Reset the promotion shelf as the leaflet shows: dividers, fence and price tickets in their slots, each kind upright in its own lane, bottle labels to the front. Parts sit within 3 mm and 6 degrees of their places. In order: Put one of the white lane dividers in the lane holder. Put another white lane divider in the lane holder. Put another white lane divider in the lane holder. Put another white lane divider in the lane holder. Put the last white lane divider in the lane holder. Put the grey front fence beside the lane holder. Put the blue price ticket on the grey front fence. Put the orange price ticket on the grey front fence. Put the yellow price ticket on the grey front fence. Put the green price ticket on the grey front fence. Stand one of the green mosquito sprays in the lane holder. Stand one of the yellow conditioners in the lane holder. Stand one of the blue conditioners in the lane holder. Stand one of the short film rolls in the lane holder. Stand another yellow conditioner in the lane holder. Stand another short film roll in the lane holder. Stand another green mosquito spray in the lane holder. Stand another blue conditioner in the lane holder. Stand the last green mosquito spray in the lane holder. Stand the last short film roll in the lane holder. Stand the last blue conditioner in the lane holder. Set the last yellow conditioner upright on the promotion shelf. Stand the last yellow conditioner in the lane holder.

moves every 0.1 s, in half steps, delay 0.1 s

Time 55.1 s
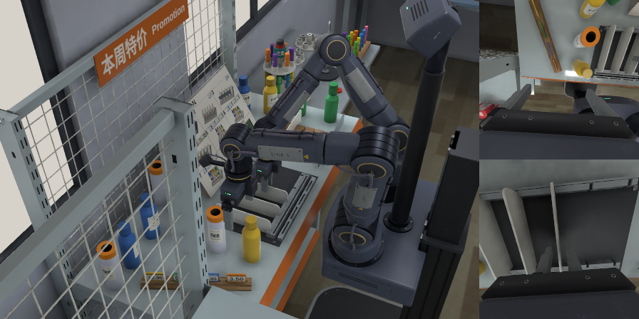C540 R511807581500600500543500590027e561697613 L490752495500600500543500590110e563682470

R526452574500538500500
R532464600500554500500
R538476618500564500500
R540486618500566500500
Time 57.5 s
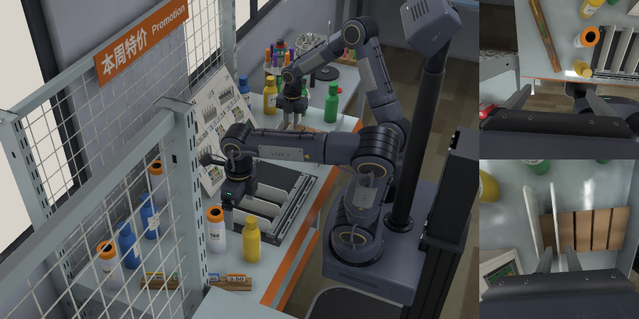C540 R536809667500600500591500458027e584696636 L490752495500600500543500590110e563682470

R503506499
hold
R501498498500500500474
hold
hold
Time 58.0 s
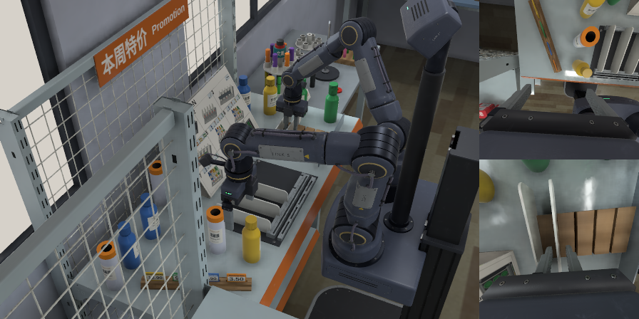C540 R537811667500600500591500458027e583697637 L490752495500600500543500590110e563682470

hold
hold
hold
hold
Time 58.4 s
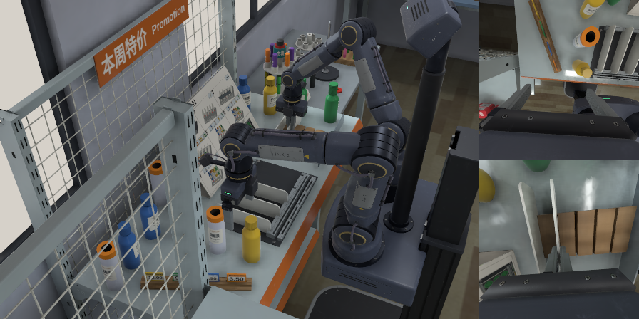C540 R536811667500600500591500458004e583697637 L490752495500600500543500590110e563682470

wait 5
R503472497
R502442494500498500500
R504418486500486500500
R506404476500472500500
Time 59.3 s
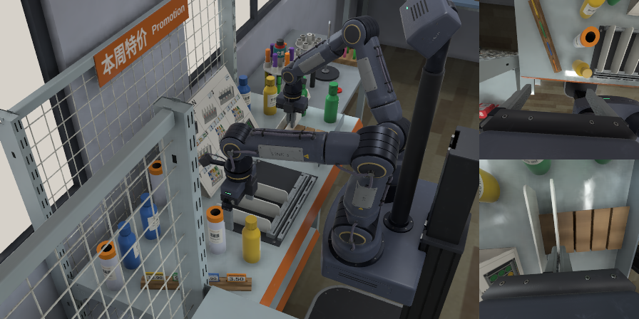C540 R537806666500600500591500458004e586694635 L490752495500600500543500590110e563682470

R511414459500460500500
R514428441500454500500
R516444426500452500500
R518460416500450500500
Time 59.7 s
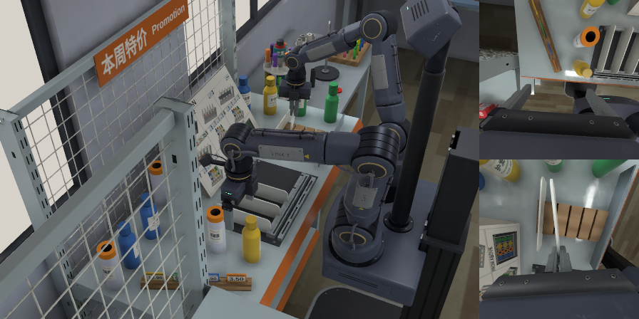C540 R538787658500600500599500485004e598687627 L490752495500600500543500590110e563682470

R515474411500452500500
R512484410500452500500
R500494407498450499500
R489502407498452499500
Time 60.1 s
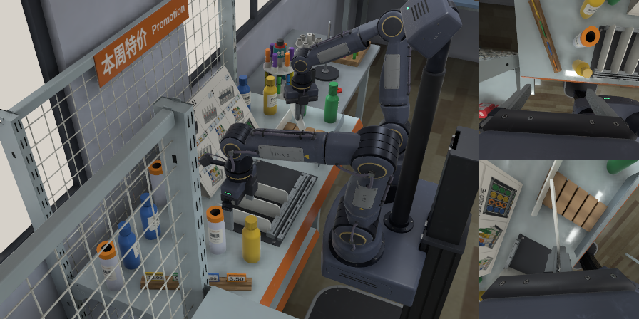C540 R541781638500600501597500522004e607683621 L490752495500600500543500590110e563682470

R477510410500452500500
R466518414500450500500
R457526421498452499500
R449532429500452500500e427514509
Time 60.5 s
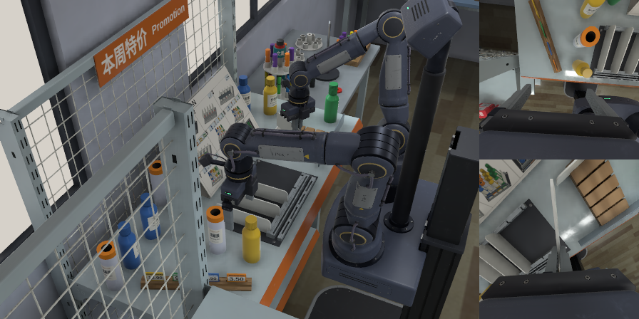C540 R536783619500600500582499557004e603683621 L490752495500600500543500590110e563682470

R447538435500452500500
R450544438499454502500
R456556445499460502500
R463564454499468502500
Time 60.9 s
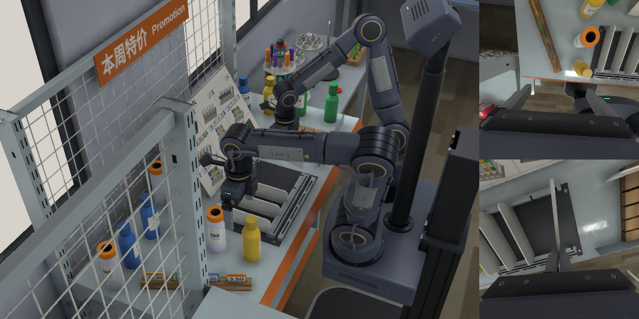C540 R524792604501600500556499583004e585687621 L490752495500600500543500590110e563682470

R477560471499480502500
R493546491
R502524501
hold
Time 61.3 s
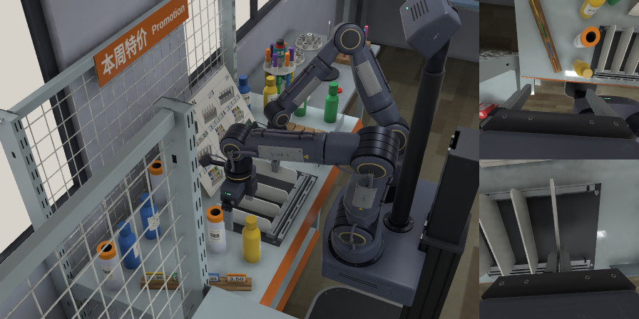C540 R519805597500600500542500591004e572693620 L490752495500600500543500590110e563682470

hold
hold
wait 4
R500506500
R498512499
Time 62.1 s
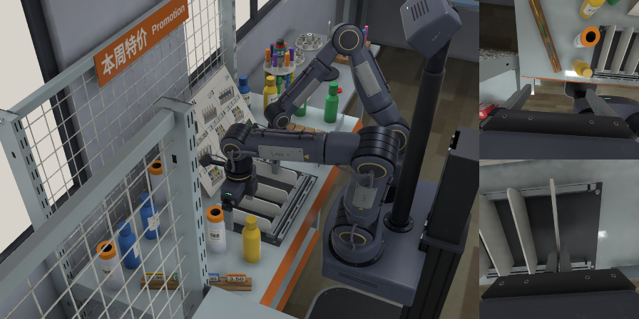C540 R519806597500600500543500590004e571693620 L490752495500600500543500590110e563682470

R500512500
R502510501
R502512501
R502512501
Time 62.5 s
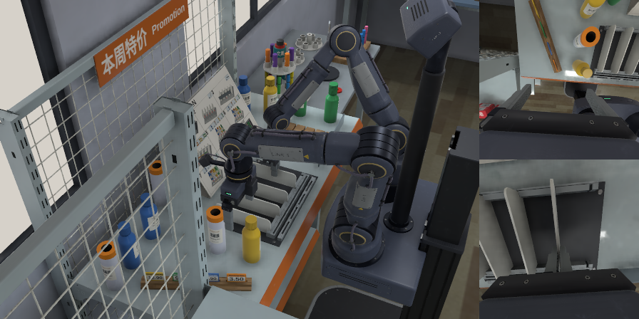C540 R518808597500600500543500590004e569694620 L490752495500600500543500590110e563682470

R502506501
hold
hold
R502508501
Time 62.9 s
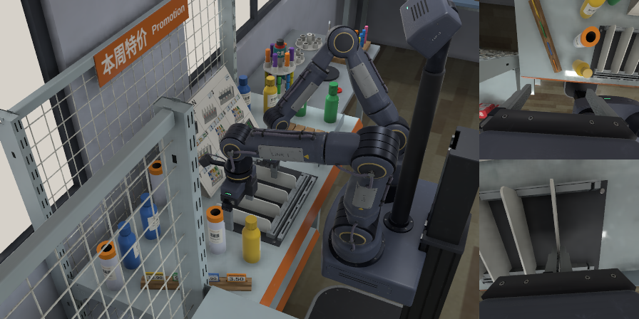C540 R518810597500600500543500590004e568695620 L490752495500600500543500590110e563682470

R502518501500500500523
R504514500
hold
R502500501
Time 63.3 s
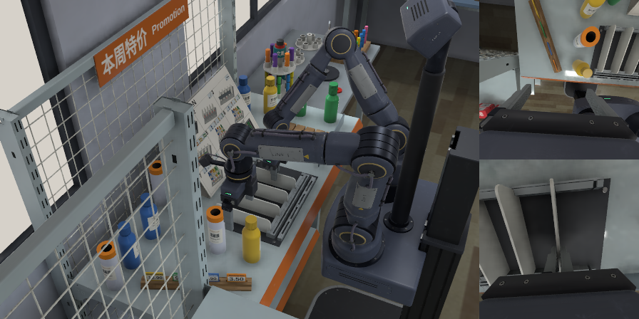C540 R518813597500600500543500590013e566696620 L490752495500600500543500590110e563682470

hold
hold
hold
hold
R503468499
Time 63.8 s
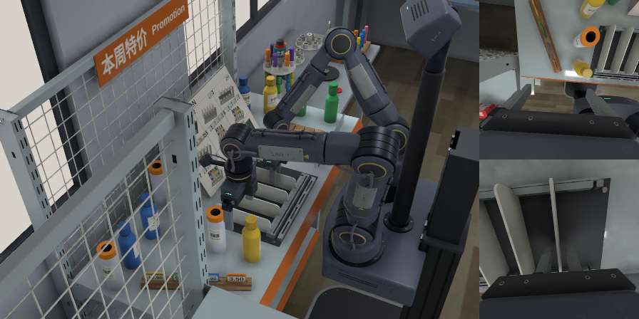C540 R518813597500600500543500590027e566696620 L490752495500600500543500590110e563682470

R501438503500502500500
R501418518500516500500
R502416538500532500500
R499432569500550500500
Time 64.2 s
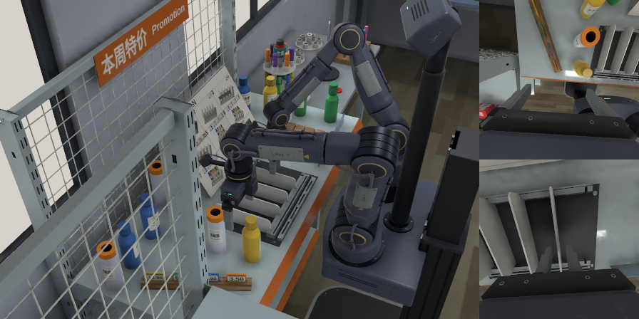C540 R518804598500600500545500589027e574692620 L490752495500600500543500590110e563682470

R499460595500564500500
R500486615500572500500
R502500626500576500500
R510506628500576500500
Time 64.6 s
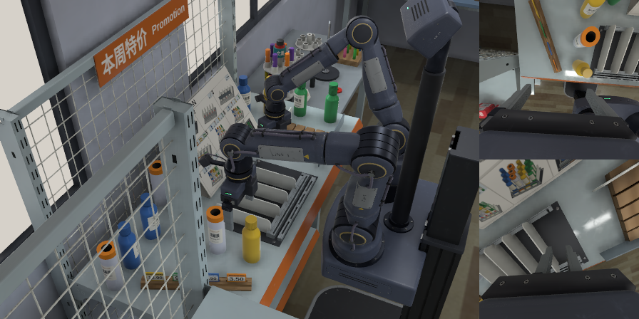C540 R518792618500600500581500558027e583689623 L490752495500600500543500590110e563682470

R518506624500576500500
R525506623500576500500e506514528
R529508623502574501500e503516529
R534512616503570499500
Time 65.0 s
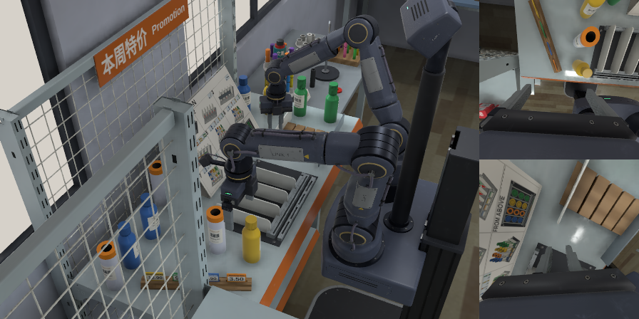C540 R520793643500600499600500510027e584691629 L490752495500600500543500590110e563682470

R534516605500562500500
R525524575500540500500
R516528546502518501500
R508518518
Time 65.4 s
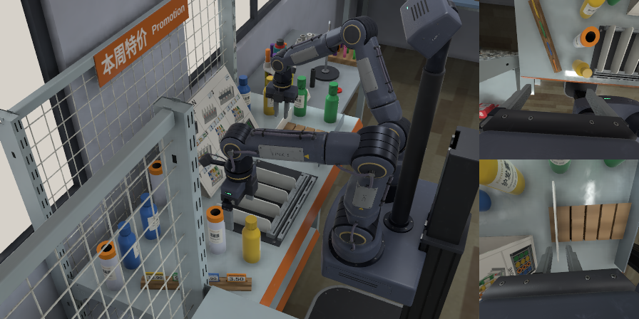C540 R527797669500600499591499460027e583695634 L490752495500600500543500590110e563682470

hold
hold
hold
R501500498500500500500
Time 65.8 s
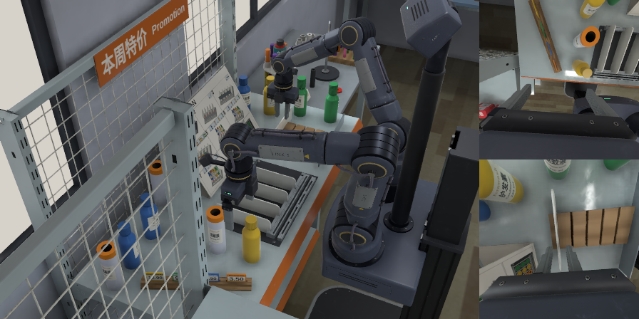C540 R528800671500600500591500458027e582696635 L490752495500600500543500590110e563682470

R500512500
R498536499
R498550499
R499552497
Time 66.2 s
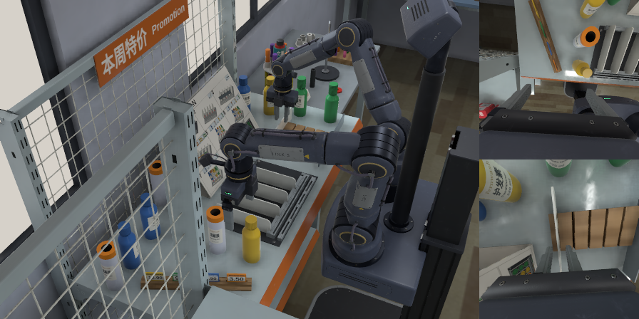C540 R528805671500600500591500458027e580698636 L490752495500600500543500590110e563682470

R501536498
R503516499
R503502499
hold
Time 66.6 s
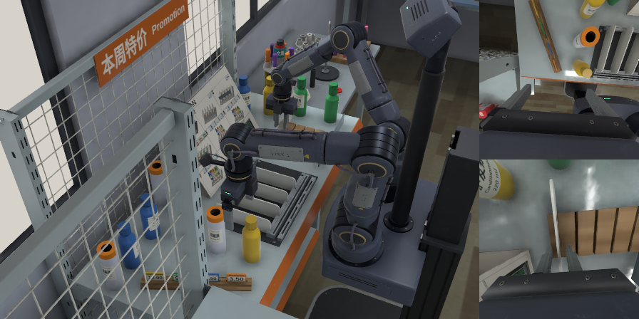C540 R527812671500600500591500458027e577701638 L490752495500600500543500590110e563682470

R501498498500500500474
hold
hold
hold
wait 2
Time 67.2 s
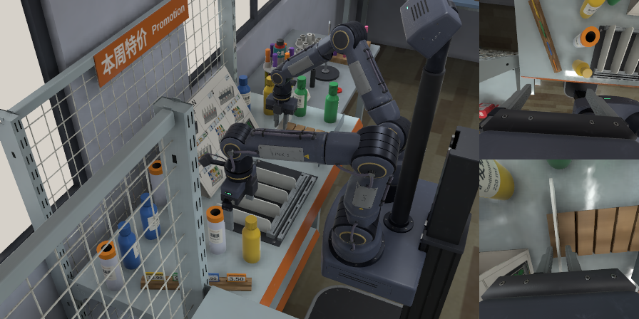C540 R527812671500600500591500458017e577701638 L490752495500600500543500590110e563682470

hold
hold
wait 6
R501468498
R502438494500496500500
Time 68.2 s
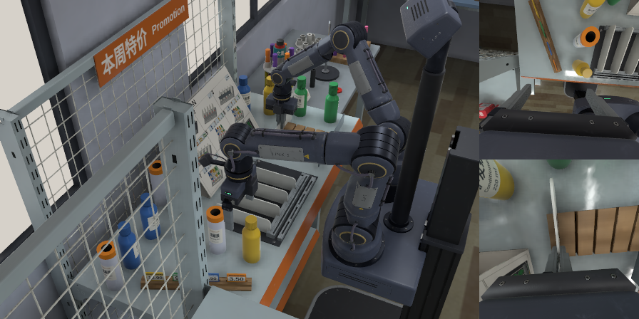C540 R527812671500600500591500458004e577701638 L490752495500600500543500590110e563682470

R503424482500478500500
R501428466500460500500
R500444448500452500500
R500468437500450500500
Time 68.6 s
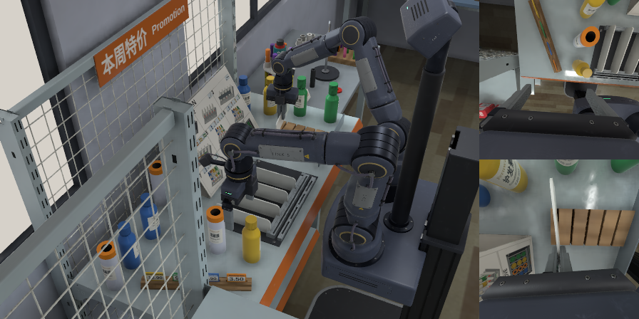C540 R527797667500600500596500473004e584695634 L490752495500600500543500590110e564682470

R501484429500448500500
R502492427500448500500
R500496426500448500500
R500496426500450500500
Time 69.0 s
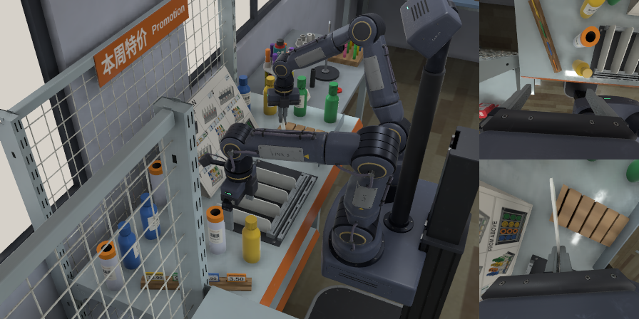C540 R527793652500600500599500512004e589690630 L490752495500600500543500590110e563682470

R502496427500450500500
R502496427500448500500
R500496426498448499500
R501498429498448499500
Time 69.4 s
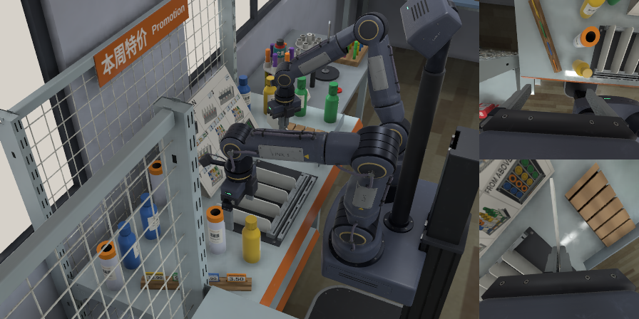C540 R527792636500600500587500550004e590688627 L490752495500600500543500590110e563682470

R501504429500448500500
R501512431500450500500e487504501
R501532440500454500500
R502552453500458500500
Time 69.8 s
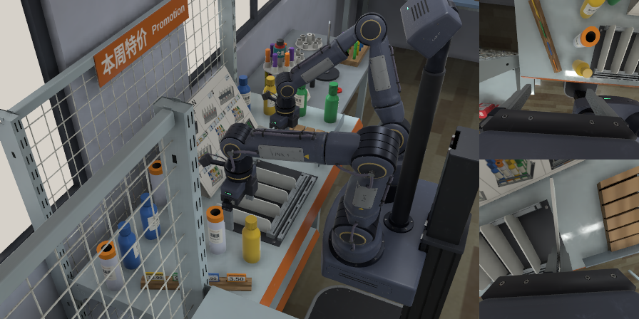C540 R527793620500600500561500579004e589688625 L490752495500600500543500590110e563682470

R502556470500472500500
R502546490
R503528497
hold
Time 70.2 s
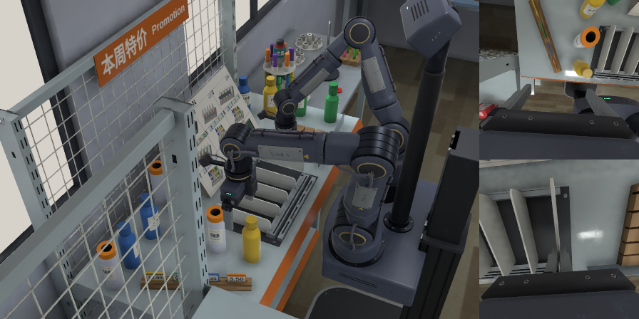C540 R527805614501600500543499590004e581691626 L490752495500600500543500590110e563682470

hold
hold
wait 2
R501498503
hold
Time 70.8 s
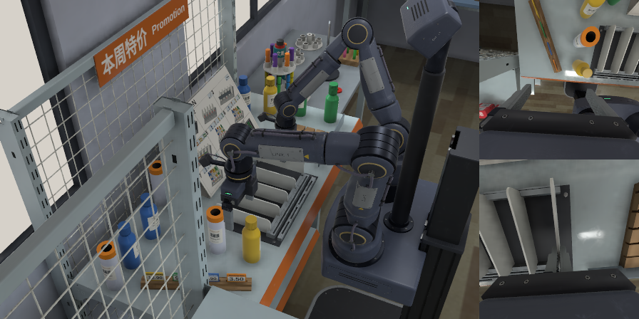C540 R527806613500600500543500590004e580691626 L490752495500600500543500590110e563682470

hold
hold
R501506498500498500500
R501512498
R501514498
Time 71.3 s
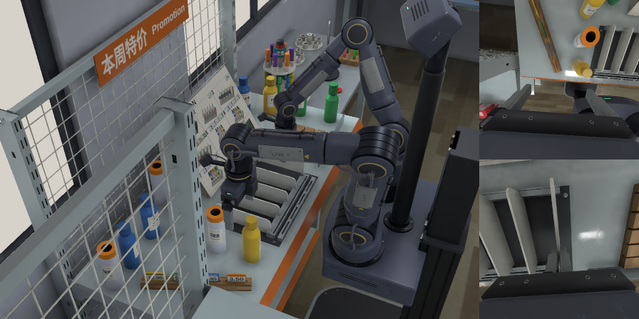C540 R527806614500600500543500590004e580692627 L490752495500600500543500590110e563682470

R501512498
R503510499
R502510501
hold
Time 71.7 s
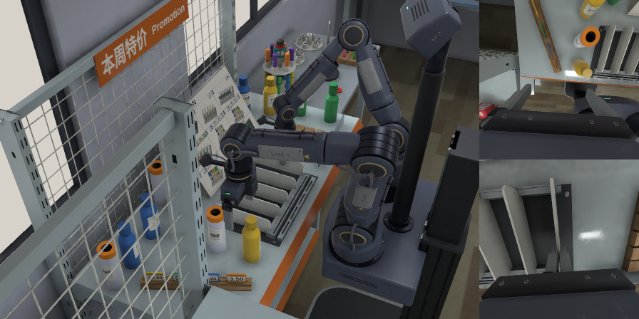C540 R526809613501600500543500591004e577693627 L490752495500600500543500590110e563682470

R502502501
hold
hold
R503508499
R503518499500500500523
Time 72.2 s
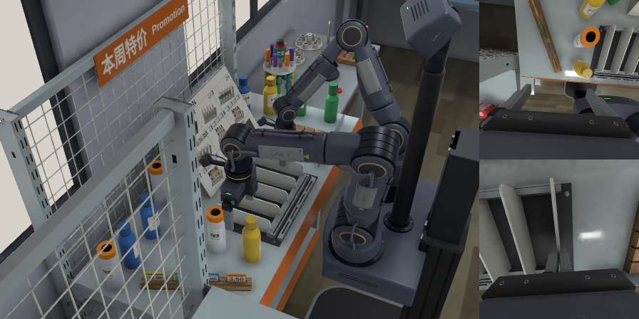C540 R526810613500600500543500590004e577693627 L490752495500600500543500590110e563682470

hold
R502502501
hold
hold
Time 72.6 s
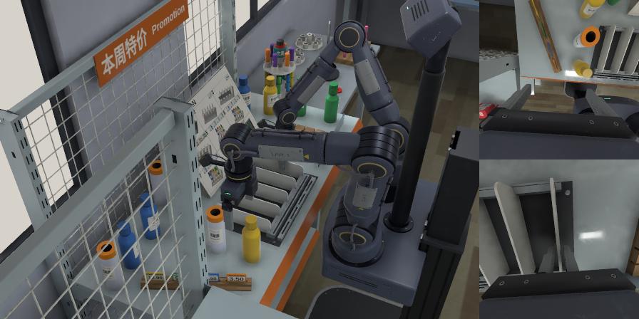C540 R526813613501600500543500590019e575694627 L490752495500600500543500590110e563682470

hold
hold
hold
R502474501
R502448501499502502500
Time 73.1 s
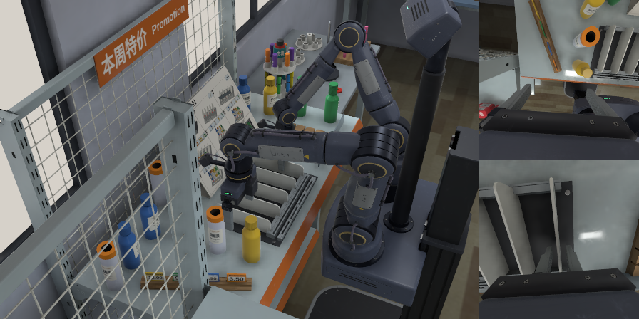C540 R526813613501600500543500590027e575694627 L490752495500600500543500590110e563682470

R511430505499520502500
R522428509500540500500
R540444519501556498500
R555470525500566500500
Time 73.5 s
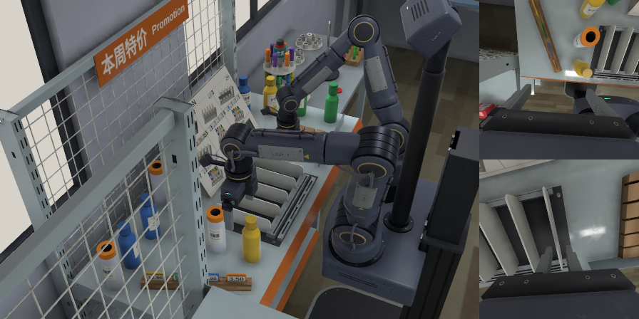C540 R528801614500600500552500585027e586688625 L490752495500600500543500590110e563682470

R563488531500570500500
R564500533500570500500
R566504534500570500500
R567504532500568500500
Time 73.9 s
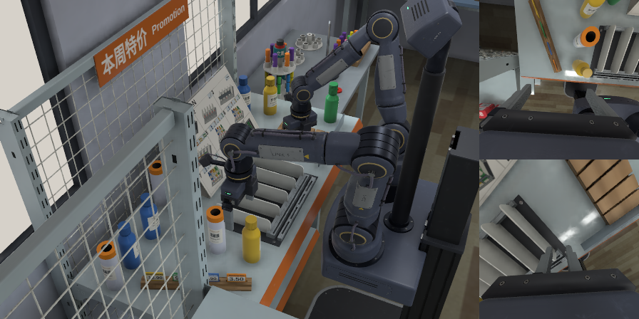C540 R541796621500600500590500544027e599684622 L490752495500600500543500590110e563682470

R567504532498568499500
R565506531498568499500
R565510531501568498500
R563516531501564498500
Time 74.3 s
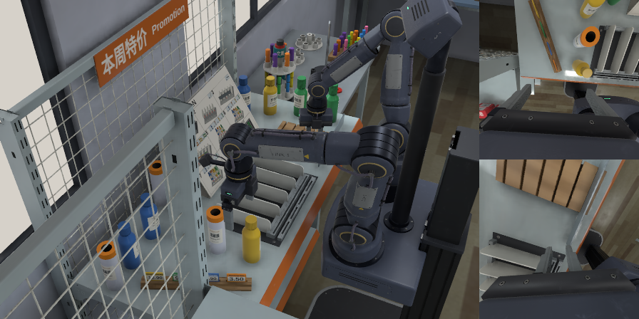C540 R555797628500600499600500493027e610683620 L490752495500600500543500590110e563682470

R545524521500546500500
R528526512500524500500
R513516505501510498500
R506506502
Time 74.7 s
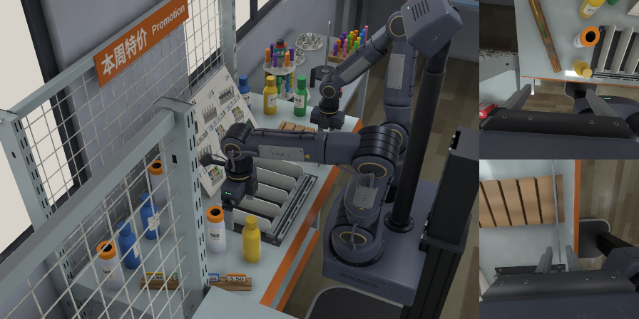C540 R565801633500600499592500460027e613682620 L490752495500600500543500590110e563682470

hold
hold
hold
hold
R500524500502498501500
